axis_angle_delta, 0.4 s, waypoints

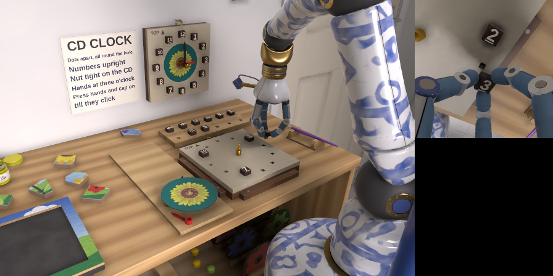R 427 -73 74, 1 1 -100, 1 -100 -1, 19, tips 0 -15 146, 16 9 146, -16 9 146. Base. Camera -166 559 489, 71 -53 -46, -58 -81 3

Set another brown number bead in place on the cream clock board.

position: 0.0 0.2 -0.5; rotation: -0.98 0.08 0.19 2.6; gripper: 0.4; thumb: 0.0 0.2 -0.1; index: -0.5 -0.2 -0.2; middle: 0.5 -0.1 -0.2
base: 0.0 0.0 0.0
